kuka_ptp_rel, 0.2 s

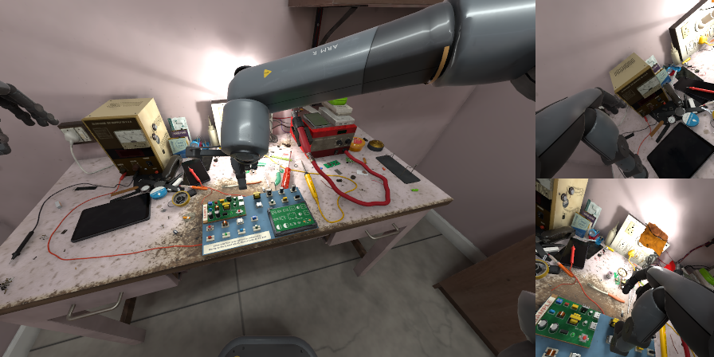R joints 126 46 -101 106 -95 61 -92, 491 66 142, 4 5 -100, 100 5 5, 32, tips 17 15 110, 27 83 117, 6 44 75, -13 40 67. L joints -16 93 48 109 87 -88 28, 468 499 284, -1 0 -100, -98 -20 1, 96, tips 17 13 122, 29 -106 123, 6 -107 125, -18 -107 121. Torso joints 465. Base. Head 0 43. Camera 133 0 465, 73 0 -68, 0 -100 0

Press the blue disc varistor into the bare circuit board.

R: PTP_REL {A1 0.14, A2 -1.28, A3 0.14, A4 2.93, A5 0.25, A6 1.42, A7 1.76}
R: GRIP(18.2)
R: SET_thumb({thumb_x 0.0, thumb_y 7.1, thumb_z -0.1})
R: SET_index({index_x -0.6, index_y -7.4, index_z -2.4})
L: PTP_REL {A1 0.01, A2 0.09, A3 -0.03, A4 0.03, A5 0.02, A6 0.01, A7 0.08}
